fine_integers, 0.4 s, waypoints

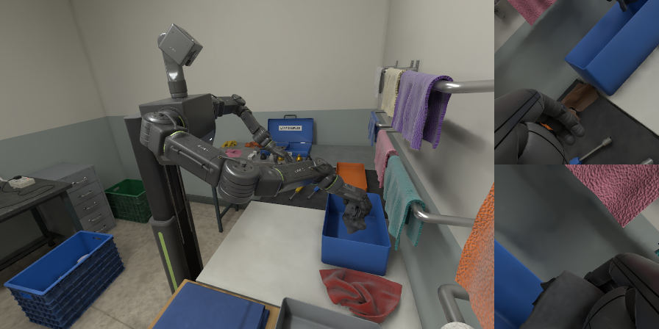R 684 -124 985, 25 -4 -97, 95 -15 26, 21, tips 13 17 105, 18 52 106, 3 51 105, -11 46 103, -23 47 92. L 409 271 972, 16 -6 -99, -93 34 -17, 36, tips 13 -15 105, 18 -64 105, 4 -64 105, -11 -64 102, -23 -65 92. Base. Camera 495 -817 1447, -23 90 -38, 97 21 -9
68424,-12357,98480,22326,19013,2480,2133,1329,1729,10476,1800,5163,10552,312,5081,10548,-1128,4631,10266,-2280,4664,9205,40883,27127,97232,-17403,24870,-2119,3599,1256,-1505,10453,1778,-6359,10538,360,-6369,10516,-1074,-6431,10207,-2319,-6547,9160,0,0,0

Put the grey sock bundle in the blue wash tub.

68362,-12390,89679,22328,19006,2479,670,1298,2156,10412,1786,4924,10483,314,5020,10530,-1094,4437,10194,-2270,4654,9204,40814,27202,97163,-17416,24866,-2105,3611,1266,-1444,10374,1783,-6394,10558,324,-6363,10470,-1071,-6436,10204,-2311,-6554,9157,3,-2,0
